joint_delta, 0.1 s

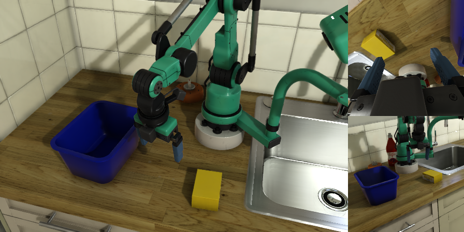R joints -25 11 112 -2 104 1, 260 111 153, -20 -14 -97, 40 -91 5, 76. Camera 504 546 587, -44 -69 -58, -84 53 0

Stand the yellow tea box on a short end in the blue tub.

R419567603508545495500
